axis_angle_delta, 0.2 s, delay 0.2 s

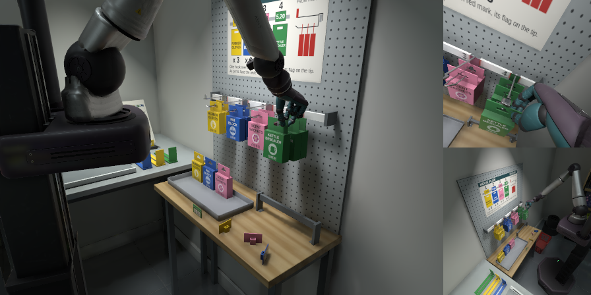R 581 88 399, 5 27 -96, 98 18 10, 0, tips 14 40 123, 24 51 125, 6 53 124, -10 43 56, -22 41 51. Base. Camera 84 -668 606, 34 89 -31, 93 -35 0

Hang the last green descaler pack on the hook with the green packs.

position: 2.0 0.5 -0.6; rotation: -0.15 -0.06 -0.99 0.2; thumb: 0.3 1.7 -0.7; index: -0.2 -0.9 -0.4; middle: 0.0 -0.8 -0.4; ring: 0.0 -0.1 0.0; little: 0.0 0.0 0.0
base: 0.0 0.0 0.0
